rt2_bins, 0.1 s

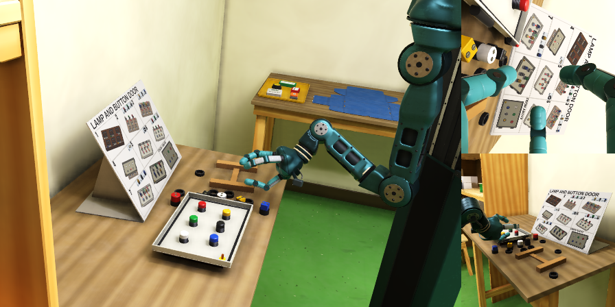R 432 -181 116, 98 -9 -19, 16 -30 94, 51, tips 0 -34 152, 29 17 152, -29 17 152. Base. Camera 885 901 696, -31 -85 -42, -95 30 9

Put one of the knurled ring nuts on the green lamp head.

0 127 128 127 100 133 152 166 128 128 128 128 128 128 128 128 128 128 128 128
